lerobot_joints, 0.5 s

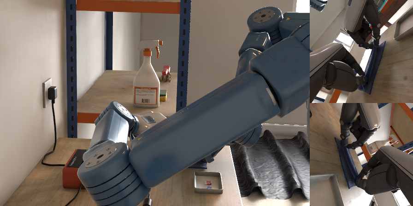R joints 91 -2 -125 117 39 -116 122, 571 29 30, 36 -44 -82, 92 2 40, 0, tips 22 66 175, 22 89 178, 9 64 89, -14 61 79, -31 59 72. L joints 36 52 -49 104 111 -44 -86, 676 132 33, 37 -43 -82, 16 90 -40, 0, tips 22 -65 175, 22 -85 178, 9 -64 89, -14 -61 80, -31 -59 72. Torso joints 422. Camera -475 1171 589, 73 -64 -24, -66 -75 3
{"right_j1.pos": 91.0, "right_j2.pos": -2.5, "right_j3.pos": -125.4, "right_j4.pos": 117.5, "right_j5.pos": 38.8, "right_j6.pos": -115.7, "right_j7.pos": 121.8, "right_grip.pos": 0, "right_thumb_x.pos": 22.0, "right_thumb_y.pos": 65.7, "right_thumb_z.pos": 175.0, "right_index_x.pos": 22.0, "right_index_y.pos": 89.1, "right_index_z.pos": 178.2, "right_middle_x.pos": 9.5, "right_middle_y.pos": 63.9, "right_middle_z.pos": 88.9, "right_ring_x.pos": -14.2, "right_ring_y.pos": 60.9, "right_ring_z.pos": 79.2, "right_little_x.pos": -31.1, "right_little_y.pos": 59.2, "right_little_z.pos": 71.9, "left_j1.pos": 35.7, "left_j2.pos": 51.9, "left_j3.pos": -49.0, "left_j4.pos": 104.4, "left_j5.pos": 110.7, "left_j6.pos": -44.1, "left_j7.pos": -85.6, "left_grip.pos": 0, "left_thumb_x.pos": 21.7, "left_thumb_y.pos": -65.4, "left_thumb_z.pos": 175.0, "left_index_x.pos": 22.1, "left_index_y.pos": -85.1, "left_index_z.pos": 177.9, "left_middle_x.pos": 9.4, "left_middle_y.pos": -64.2, "left_middle_z.pos": 88.8, "left_ring_x.pos": -14.2, "left_ring_y.pos": -60.8, "left_ring_z.pos": 79.6, "left_little_x.pos": -31.3, "left_little_y.pos": -59.3, "left_little_z.pos": 72.1, "t1.pos": 422.1}

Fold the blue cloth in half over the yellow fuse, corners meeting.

{"right_j1.pos": 90.6, "right_j2.pos": -2.5, "right_j3.pos": -125.7, "right_j4.pos": 117.3, "right_j5.pos": 38.5, "right_j6.pos": -115.6, "right_j7.pos": 122.0, "right_grip.pos": 0, "right_thumb_x.pos": 23.1, "right_thumb_y.pos": 75.9, "right_thumb_z.pos": 171.1, "right_index_x.pos": 24.1, "right_index_y.pos": 74.6, "right_index_z.pos": 174.0, "right_middle_x.pos": 9.4, "right_middle_y.pos": 63.4, "right_middle_z.pos": 89.2, "right_ring_x.pos": -14.3, "right_ring_y.pos": 61.0, "right_ring_z.pos": 79.1, "right_little_x.pos": -30.4, "right_little_y.pos": 58.9, "right_little_z.pos": 72.4, "left_j1.pos": 35.4, "left_j2.pos": 51.7, "left_j3.pos": -49.0, "left_j4.pos": 104.1, "left_j5.pos": 110.7, "left_j6.pos": -44.1, "left_j7.pos": -86.1, "left_grip.pos": 0, "left_thumb_x.pos": 22.4, "left_thumb_y.pos": -74.8, "left_thumb_z.pos": 171.6, "left_index_x.pos": 24.0, "left_index_y.pos": -71.4, "left_index_z.pos": 173.4, "left_middle_x.pos": 9.3, "left_middle_y.pos": -64.3, "left_middle_z.pos": 88.9, "left_ring_x.pos": -14.6, "left_ring_y.pos": -60.8, "left_ring_z.pos": 79.6, "left_little_x.pos": -30.8, "left_little_y.pos": -59.3, "left_little_z.pos": 72.1, "t1.pos": 422.1}
